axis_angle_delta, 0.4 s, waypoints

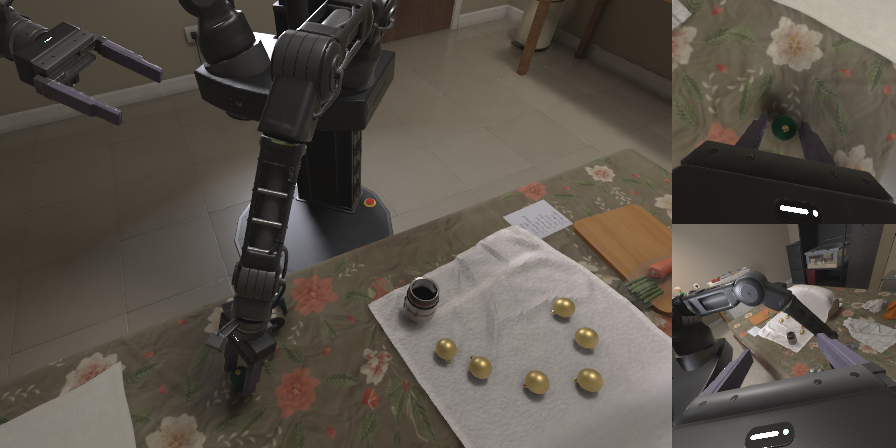R 475 -45 485, -14 90 -41, 99 13 -4, 110. L 683 155 23, 33 -16 -93, -44 -90 0, 54. Camera 897 462 798, -62 -26 -74, -36 93 -3

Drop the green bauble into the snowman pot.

right position: 0.0 0.0 0.0; rotation: -0.40 -0.91 -0.09 0.1
left position: 0.0 0.0 0.0; gripper: 4.8
